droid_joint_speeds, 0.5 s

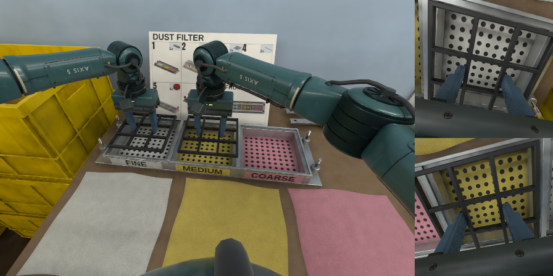R joints 85 -3 -84 53 -97 93 -124, 544 42 85, -1 0 -100, 2 100 0, 56. L joints 94 38 -100 75 -85 83 -145, 556 243 75, -1 0 -100, 3 100 0, 56. Torso joints 271. Base. Head 6 43. Camera 112 8 464, 73 7 -68, 10 -100 0

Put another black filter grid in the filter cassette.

[-0.05, -0.09, -0.03, -0.14, -0.03, -0.07, -0.05, 0.58, -0.03, 0.00, -0.01, 0.00, -0.02, -0.03, 0.00, 0.58, 0.000, 0.000, 0.000, 0.000, 0.00, 0.00]
